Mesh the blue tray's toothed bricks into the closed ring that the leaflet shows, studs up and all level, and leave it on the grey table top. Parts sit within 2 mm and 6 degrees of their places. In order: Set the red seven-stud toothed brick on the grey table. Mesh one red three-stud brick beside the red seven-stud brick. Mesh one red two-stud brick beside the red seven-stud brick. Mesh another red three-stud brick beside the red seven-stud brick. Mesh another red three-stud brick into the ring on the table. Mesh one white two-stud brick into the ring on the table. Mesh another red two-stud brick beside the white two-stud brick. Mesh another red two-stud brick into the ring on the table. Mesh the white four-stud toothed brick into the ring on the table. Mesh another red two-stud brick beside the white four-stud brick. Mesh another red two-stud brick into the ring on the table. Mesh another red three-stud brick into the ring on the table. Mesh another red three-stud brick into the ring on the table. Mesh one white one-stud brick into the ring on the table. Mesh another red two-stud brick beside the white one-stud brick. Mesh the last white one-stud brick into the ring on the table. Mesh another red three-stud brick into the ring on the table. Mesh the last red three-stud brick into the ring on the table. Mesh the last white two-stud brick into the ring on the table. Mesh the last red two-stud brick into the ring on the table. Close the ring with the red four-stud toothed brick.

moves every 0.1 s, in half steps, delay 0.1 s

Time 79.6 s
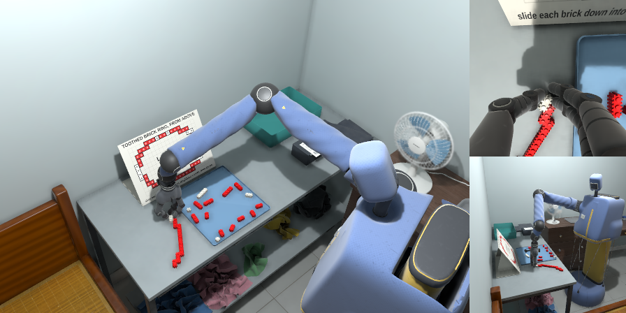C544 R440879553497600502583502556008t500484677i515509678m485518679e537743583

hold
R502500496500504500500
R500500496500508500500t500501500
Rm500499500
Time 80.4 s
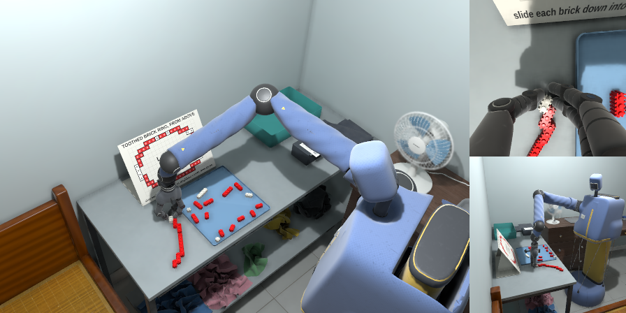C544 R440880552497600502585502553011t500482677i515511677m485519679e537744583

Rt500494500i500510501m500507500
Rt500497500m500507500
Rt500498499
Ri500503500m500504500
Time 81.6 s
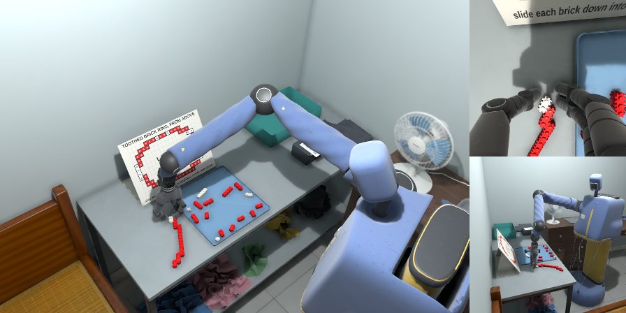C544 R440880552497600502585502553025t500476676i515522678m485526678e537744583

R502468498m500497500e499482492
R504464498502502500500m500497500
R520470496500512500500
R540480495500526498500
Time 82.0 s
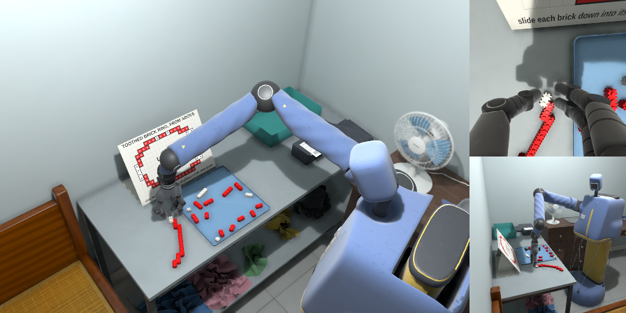C544 R441874552497600502585502552023t500476676i515522678m485522678e539739583

R566488496500540498500
R586494492498552498500
R604498492498562498500
R610500491498564496500
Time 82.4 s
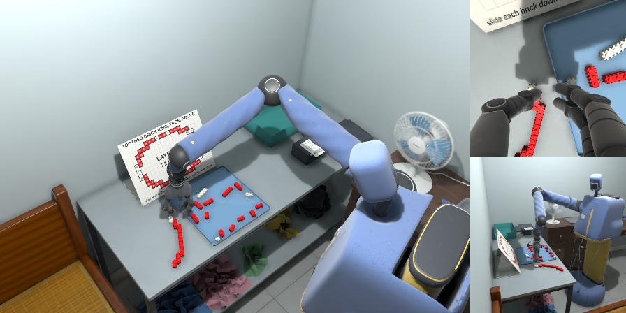C544 R453872552498600502596501528023t500476676i515522678m485522678e546739591

R602498490498560496500e555514556
R588498492498554496500e547510545
R566496492498540496500
R548498495498528498500
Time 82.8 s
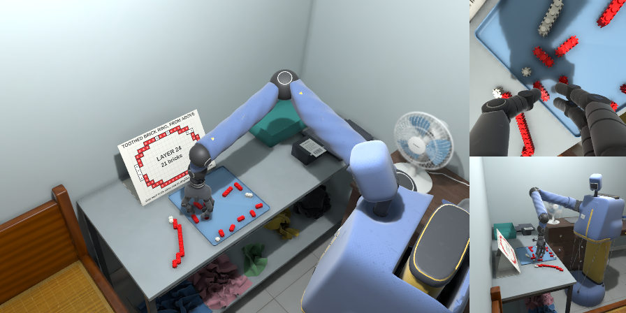C544 R476872551500600501598501481023t500476676i515522678m485522678e560741605

R526498495498516498500
hold
hold
hold
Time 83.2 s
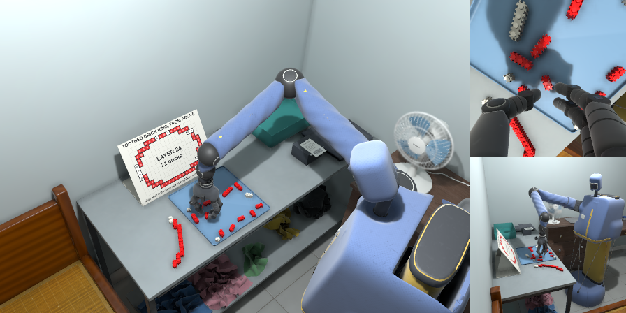C544 R480872550500600500596500472023t500476676i515522678m485522678e562742607

R500510498
R500522498
R500528496
R500524496
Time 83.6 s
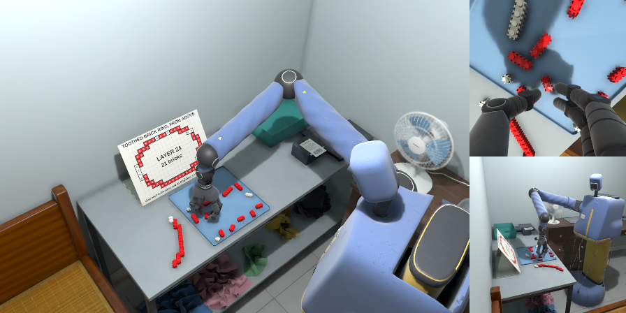C544 R480875550501600500596499472023t500476676i515522678m485522678e561745607

R502518498
R502512498
hold
R500500498
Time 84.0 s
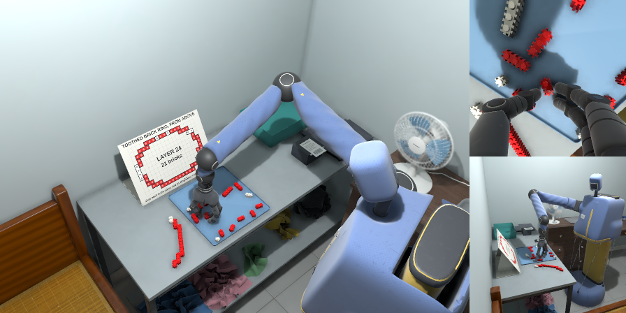C544 R480879550501600500596499472023t500476676i515522678m485522678e560747607

Rt500504500i500495500m500496500
Rm500495500
Rt500504500i500495500m500495500
Rt500504500i500494500m500495500
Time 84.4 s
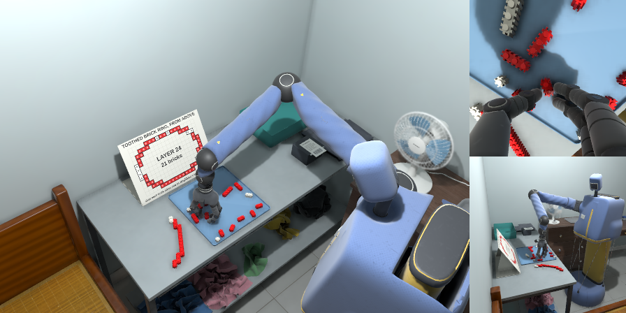C544 R480879550501600500596499472017t500479676i515519678m485519678e560747607

Rt500504500i500494500m500495500
Rt500499500i500499500m500495500
Rt500499500i500500499m500495500
Rm500495500
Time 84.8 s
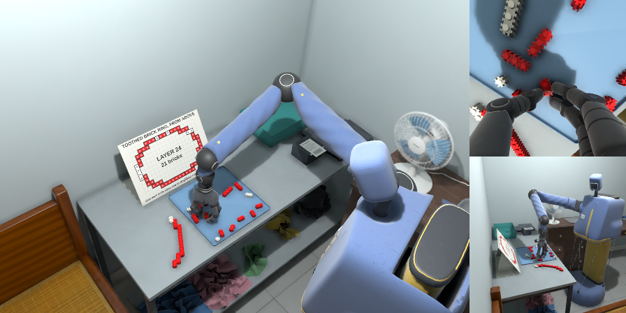C544 R480879550501600500596499472011t500481677i515516679m485514678e560747607

Rm500495500
Rt500502499i500497499m500499499
Rt500503499m500500499
Rt500504499i500496499
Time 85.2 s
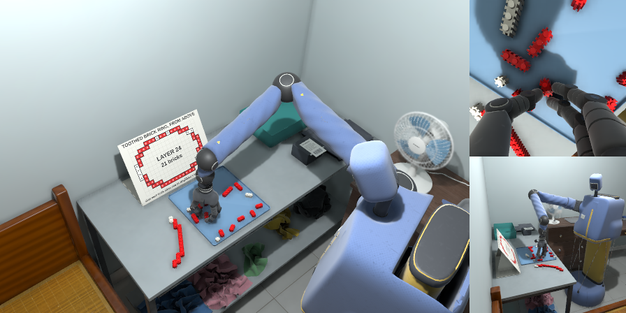C544 R480879550501600500596499472010t500480677i515517678m485508678e560747607

hold
hold
Rt500502499
hold
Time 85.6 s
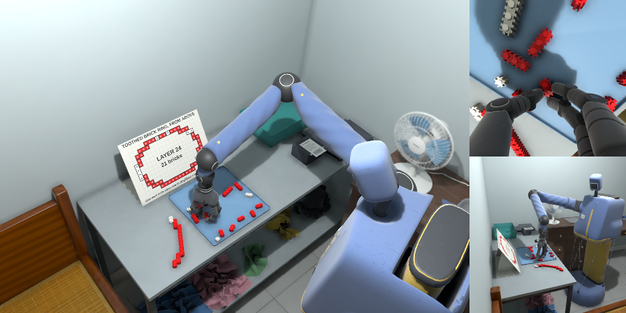C544 R480879550501600500596499472009t500482676i515516678m485509677e560747607

R502496498
R502492498
R500486498
R500476496
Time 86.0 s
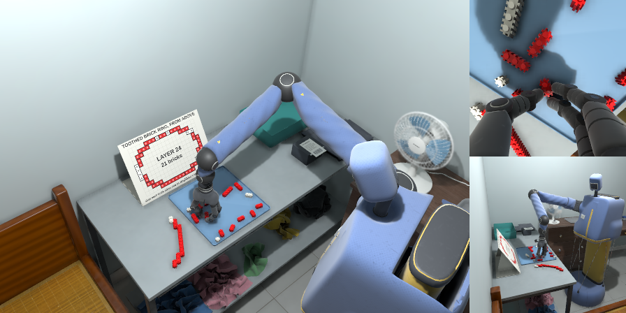C544 R480879550501600500596499472009t500481676i515516678m485509677e560747608

R500470496
R502470498
R502474498
R500482498
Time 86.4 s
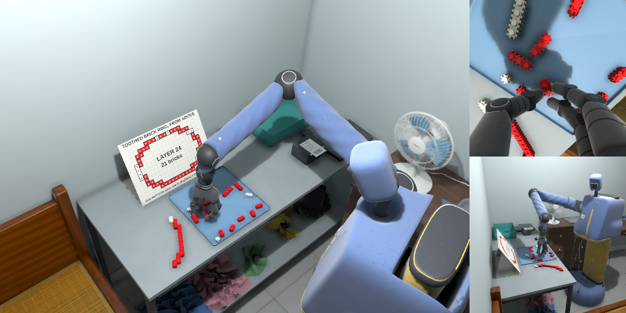C544 R480873550500600500596500472009t500481676i515516678m485509677e562743608

Re495494494
hold
hold
R486498498502512500500
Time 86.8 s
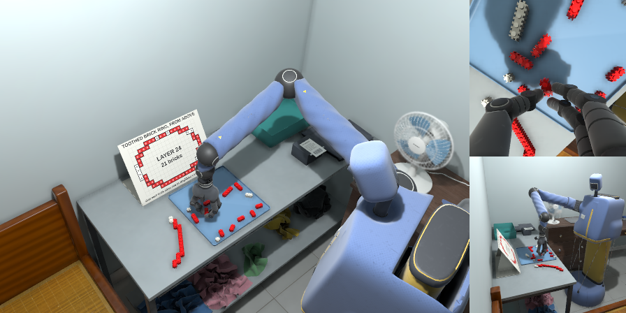C544 R480872550501600500596499472009t500481676i515516678m485509677e562742607

R469500495502528500500
R449500496500546500500
R435498497500560500500e461526476
R423496497502572502500e452528467
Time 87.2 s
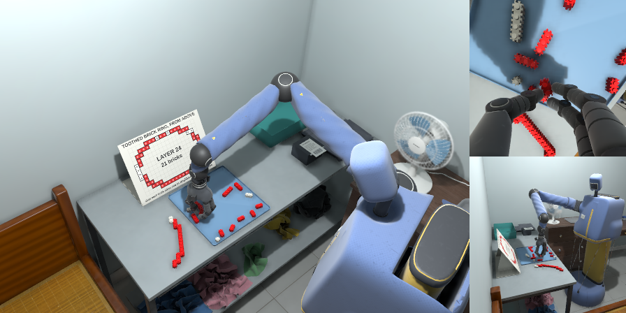C544 R472872550501600500586499450009t500481676i515516678m485509677e558745605

R417498493502578502500e445534462
R415498494502578502500e442528454
R415498494502578502500e441506442
R415498496502580502500e441512440
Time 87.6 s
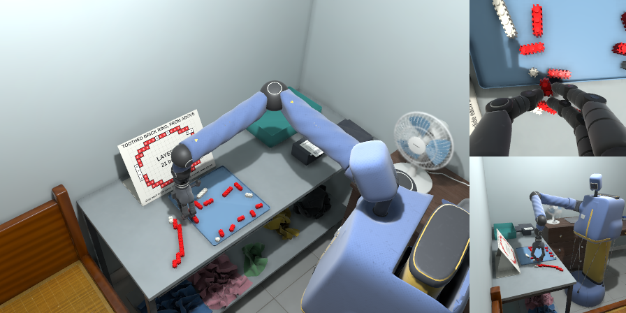C544 R455872549501600501547500411009t500481676i515516678m485509677e547750597

R417496495502578502500e443516440
R425500497502570500500e447516440
R435502497502560500500e453518445
R451506498502546502500
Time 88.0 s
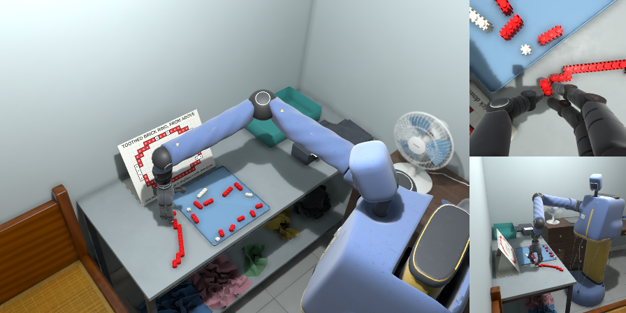C544 R438873549503600501495501400009t500481676i515516678m485509677e536751584

R468508498502532502500
R484504498502516502500
hold
hold
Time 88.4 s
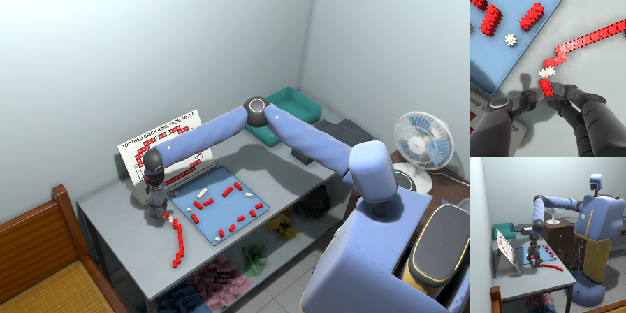C544 R432874548503600501475502403009t500481676i515516678m485509677e531755578

hold
R500502496
R500508496
R502510496
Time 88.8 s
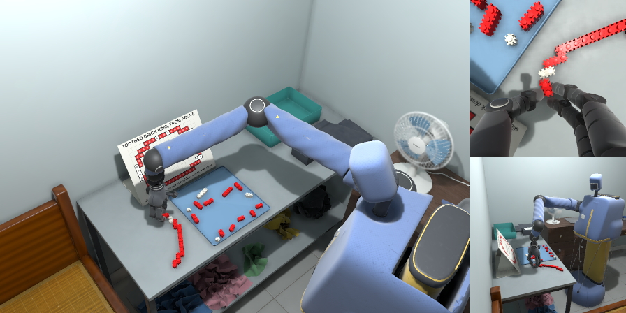C544 R432875548502600501475502403009t500481676i515516678m485509677e531755578

R502508496
R502508498
R500508498
R500504498
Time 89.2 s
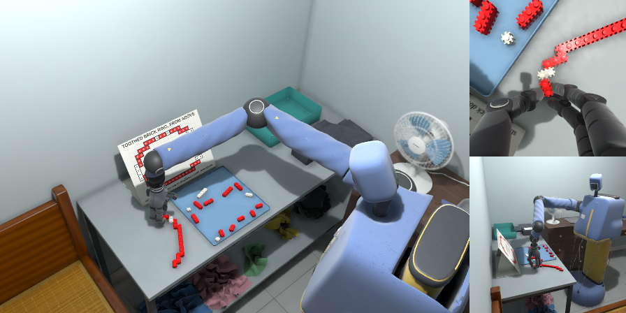C544 R432877548502600501475502403009t500481676i515516678m485509677e530757578

hold
hold
R502502498
R502508498
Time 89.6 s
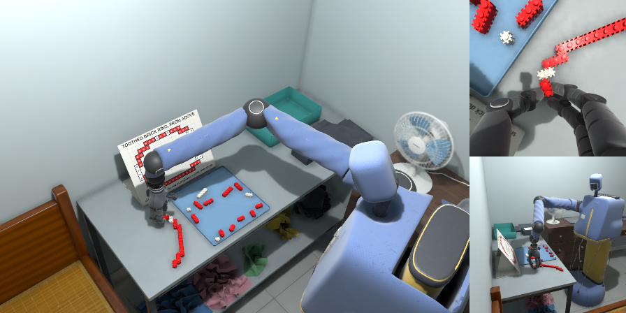C544 R432878548502600501475502403009t500481676i515516678m485509677e530757578

R502510496
R500508496
hold
R502500498
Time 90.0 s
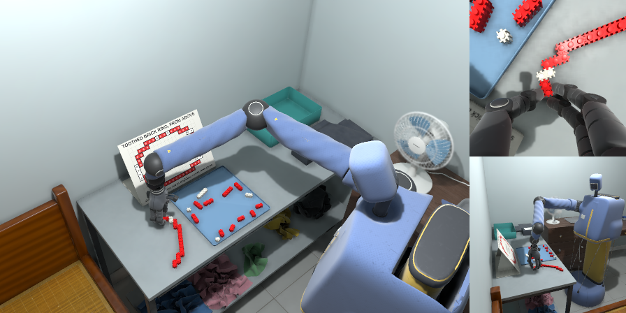C544 R432880548502600501475502403009t500481676i515516678m485509677e530759578

R502498498500496500500
R502498498500492500500t500501500i500497499
Ri500499500
Rt500499500i500501500m500501500
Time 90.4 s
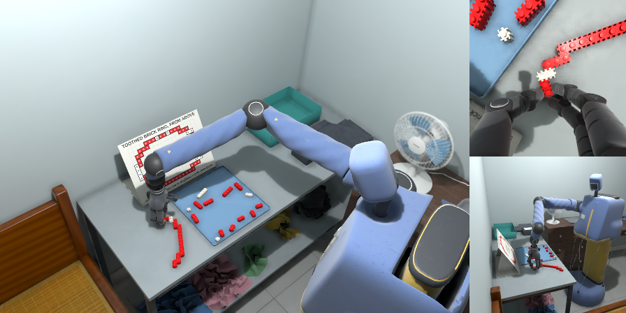C544 R432880548502600501478502402009t500481676i515516678m485509677e530759578

Rt500498500i500502500m500503500
Rt500496500i500504500m500504500
Rt500495500i500505500m500505500
Rt500497500m500509501
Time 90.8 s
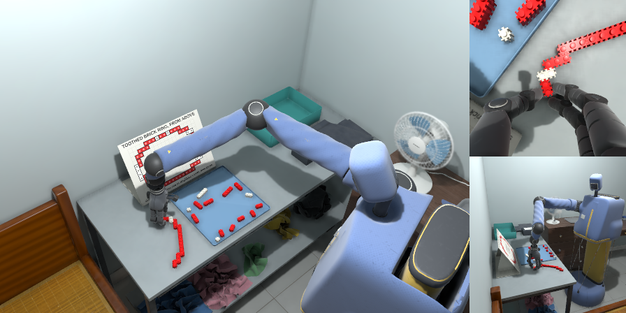C544 R432880548502600501478502402015t500478677i515519678m485512677e530759578

Rt500499500m500509501
Rt500501500
hold
hold
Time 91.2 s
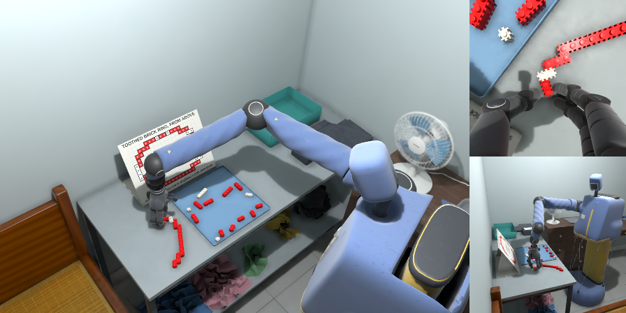C544 R432880548502600501478502402023t500477677i515522679m485521678e530759578

R502490496
R502480496
R500468498
R504464498
R522470499500508500500e514484515
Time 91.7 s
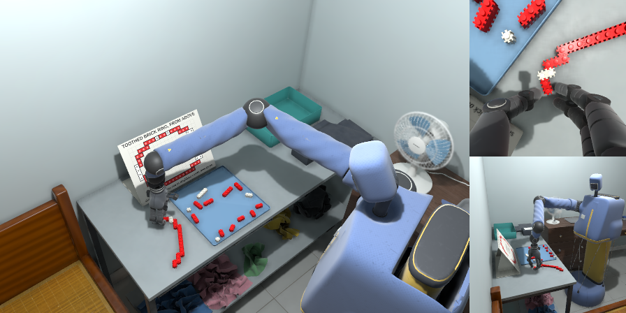C544 R432877548502600501478502402023t500477677i515522679m485522678e530757578

R545482503500518500500e528474529
R574490510500528500500e546468549
R598492509500536500500e562480569
R616492513500544500500e576496586
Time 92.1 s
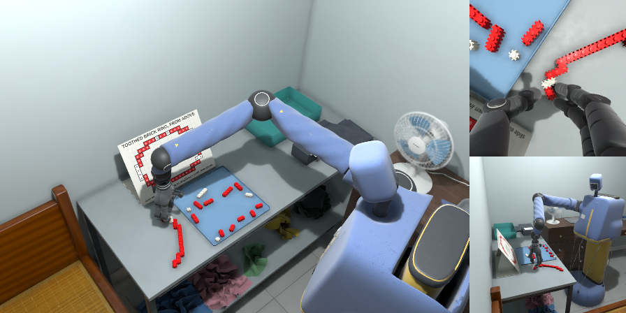C544 R441873549502600501467502406023t500477677i515522679m485522678e537750585

R626496514498548500500e583510589
R628500513498548500500e586500581
R628500511498548498500e584482567
R630498511498548498500e586484563
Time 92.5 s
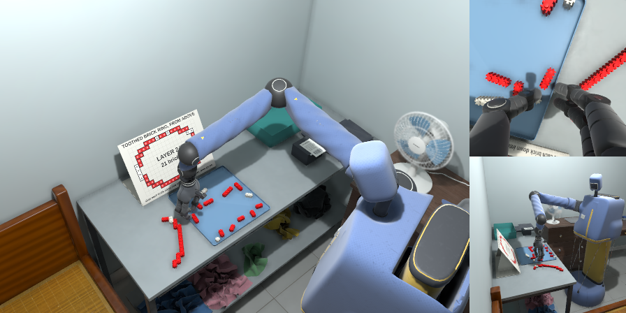C544 R466872553501600501438501421023t500477677i515522679m485522678e554749603

R630496513498548498500e590498564
R630500513498548498500e592514564
R631500515500550498500e596516561
R630500513500548498500e597514555
